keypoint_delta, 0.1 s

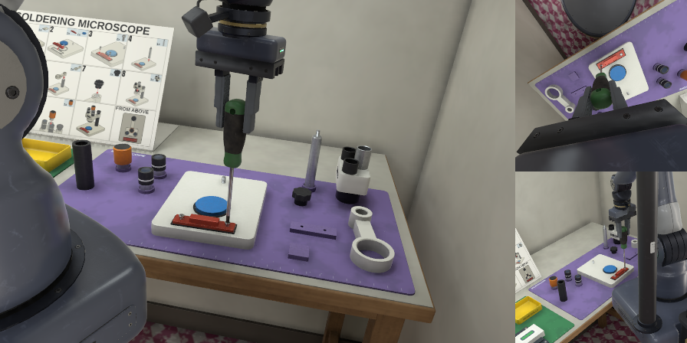R -14 191 562, 0 100 0, -94 0 35, 31. Base. Camera 1177, 4 43 90, 100 -9 0

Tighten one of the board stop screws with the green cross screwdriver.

R500503500490500502509500497
